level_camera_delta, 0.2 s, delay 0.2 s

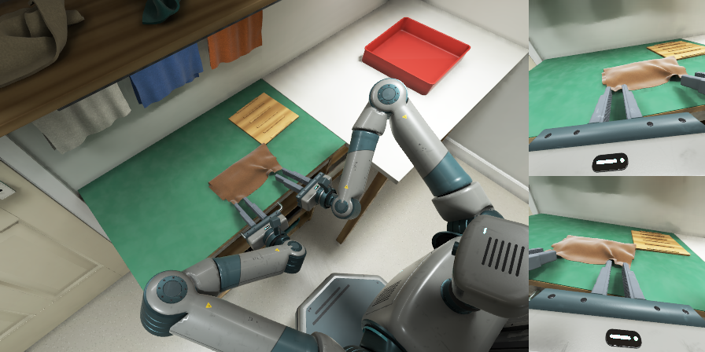R 65 878 543, -70 32 64, 68 3 73, 25. L -70 880 428, -56 32 76, 80 -3 60, 25. Base. Camera 903, 0 85 52, 100 0 0

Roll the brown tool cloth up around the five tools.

R500496501499499497503 L499496500497501500504 B500500500
